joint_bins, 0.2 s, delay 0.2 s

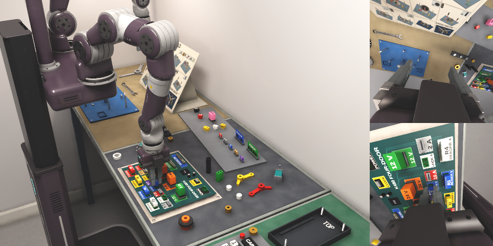R joints 71 57 25 116 1 -18 22, 138 -418 44, -1 0 -100, -100 7 1, 13. L joints -7 12 26 111 0 32 7, 387 146 289, 0 0 -100, 0 -100 0, 94. Torso joints 921. Base. Camera -301 -1407 846, 43 76 -48, 86 -51 -3

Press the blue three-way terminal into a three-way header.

129 130 128 126 128 128 128 0 128 128 128 128 128 128 128 255 128 128 128 128
